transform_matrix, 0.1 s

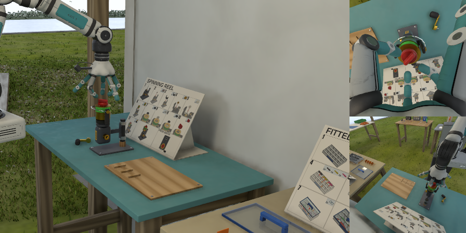R 488 -146 232, -1 0 -100, 99 17 -1, 49, tips 0 -33 134, 113 -37 129, 19 26 133, -19 26 133, -113 -36 129. Camera -685 -1595 655, 72 64 -26, 67 -74 4
matrix: -0.168 0.986 -0.005 0.488 0.986 0.168 -0.002 -0.146 -0.001 -0.006 -1.000 0.232; gripper: 0.049; thumb: 0.000 -0.033 0.134; index: 0.113 -0.037 0.129; middle: 0.019 0.026 0.133; ring: -0.019 0.026 0.133; little: -0.113 -0.036 0.129

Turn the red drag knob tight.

matrix: -0.324 0.946 -0.003 0.496 0.946 0.324 0.000 -0.146 0.001 -0.003 -1.000 0.213; gripper: 0.046; thumb: 0.000 -0.032 0.135; index: 0.112 -0.037 0.130; middle: 0.018 0.024 0.133; ring: -0.018 0.024 0.132; little: -0.111 -0.036 0.130
